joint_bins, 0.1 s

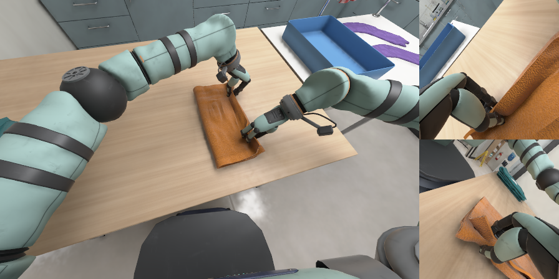R joints 65 86 -51 127 -76 61 110, 406 -169 18, -1 13 -99, -13 98 13, 8, tips 12 35 103, 19 55 106, 3 56 105. L joints 104 14 -67 54 114 -76 -3, 586 -144 16, -2 12 -99, -13 98 13, 6, tips 13 -18 105, 18 -38 104, 3 -36 104. Torso joints 115. Base. Head -6 46. Camera 227 -9 393, 44 -7 -90, -9 -100 3

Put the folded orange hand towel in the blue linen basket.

128 128 128 128 128 128 128 0 128 128 128 128 128 128 128 128 128 128 128 128 128 128 128 128 0 128 128 128 128 128 128 128 128 128 128 128 128 128 128 128
